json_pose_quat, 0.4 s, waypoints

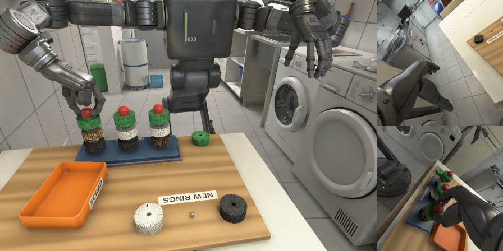R 453 -411 165, -1 -2 -100, 7 100 -2, 25, tips 14 28 124, 23 67 125, 5 68 125, -10 42 56, -22 42 51. L 481 183 260, 0 0 -100, -100 0 0, 96, tips 15 12 123, 21 -106 124, 4 -106 125, -13 -107 122, -28 -104 102. Base. Camera 1025 -252 421, -85 18 -49, 20 98 1
{"right": {"position": [0.453, -0.411, 0.165], "rotation": [0.003, -0.037, -0.999, 0.008], "gripper": 0.025, "thumb": [0.014, 0.028, 0.124], "index": [0.023, 0.067, 0.125], "middle": [0.005, 0.068, 0.125], "ring": [-0.010, 0.042, 0.056], "little": [-0.022, 0.042, 0.051]}, "left": {"position": [0.481, 0.183, 0.260], "rotation": [0.000, -0.707, 0.707, 0.001], "gripper": 0.096, "thumb": [0.015, 0.012, 0.123], "index": [0.021, -0.106, 0.124], "middle": [0.004, -0.106, 0.125], "ring": [-0.013, -0.107, 0.122], "little": [-0.028, -0.104, 0.102]}, "base": [0.000, 0.000, 0.000]}

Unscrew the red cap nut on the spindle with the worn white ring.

{"right": {"position": [0.454, -0.411, 0.165], "rotation": [-0.001, -0.438, -0.899, 0.000], "gripper": 0.040, "thumb": [0.015, 0.020, 0.124], "index": [0.023, 0.074, 0.125], "middle": [0.006, 0.077, 0.125], "ring": [-0.010, 0.041, 0.060], "little": [-0.021, 0.040, 0.056]}, "left": {"position": [0.481, 0.183, 0.259]}}
